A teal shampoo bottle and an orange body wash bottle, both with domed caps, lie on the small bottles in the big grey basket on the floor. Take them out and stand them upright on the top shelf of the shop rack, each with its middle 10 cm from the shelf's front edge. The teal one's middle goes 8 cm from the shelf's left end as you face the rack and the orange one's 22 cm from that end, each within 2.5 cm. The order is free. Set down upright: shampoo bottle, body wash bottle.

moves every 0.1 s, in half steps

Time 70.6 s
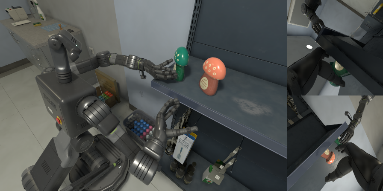C544 R534602326592475531469504595096t515488623i521606624m504606625r487607622l472604602e493679314 L530592389596474498500492600096t515513623i521394624m504394626r487393622l472397603e429621466

L420480493e478502532
L424474489e479482528
L435474490e482474522
L444472490e484472518
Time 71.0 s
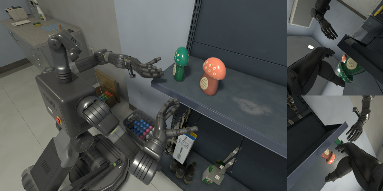C544 R534602326592475531469504595096t515488623i521606624m504606625r487607622l472604602e493679314 L515588387596474498500492600096t515513623i521394624m504394626r487393622l472397603e425619473

L452478490e487472512
L468484495e491476508
Le497488503
hold
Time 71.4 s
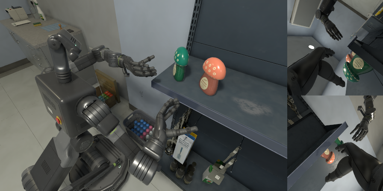C544 R534602326592475531469504595096t515488623i521606624m504606625r487607622l472604602e493679314 L509585386596474498500492600096t515513623i521394624m504394626r487393622l472397603e422615475

hold
hold
hold
hold
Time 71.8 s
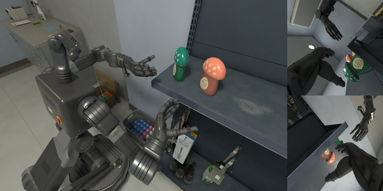C544 R534602326592475531469504595096t515488623i521606624m504606625r487607622l472604602e493679314 L509585386596474498500492600096t515513623i521394624m504394626r487393622l472397603e422615475

hold
L497498500
hold
hold
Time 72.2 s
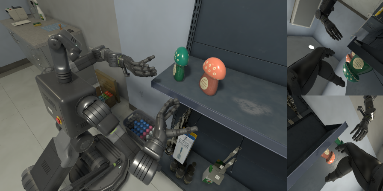C544 R534602326592475531469504595096t515488623i521606624m504606625r487607622l472604602e493679314 L509585386596474498500492600096t515513623i521394624m504394626r487393622l472397603e422615475

hold
hold
hold
hold
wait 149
done
